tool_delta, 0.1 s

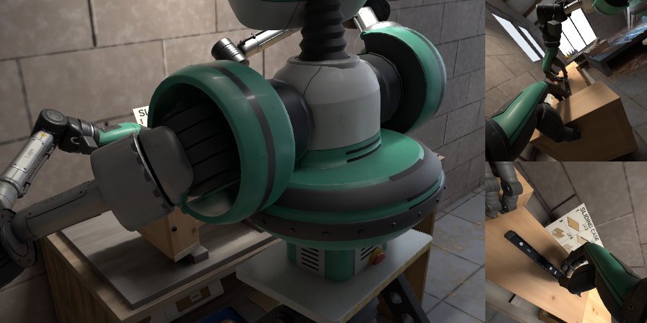R -62 360 1053, 26 94 20, -70 4 71, 8, tips 15 33 124, 21 59 125, 4 53 125, -13 87 121, -28 59 109. L -206 384 918, 40 87 29, -65 49 -58, 68, tips 16 -1 124, 23 -84 126, 6 -84 126, -10 -43 56, -22 -42 51. Base. Camera 1454, -1 38 92, 100 3 0

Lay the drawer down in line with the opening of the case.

R500500500500500500495t500505500i500501500m500498500r500495500l501495500 L501498497505500500485t504450490i499519497m500521494r500501500l500500500 B500500500
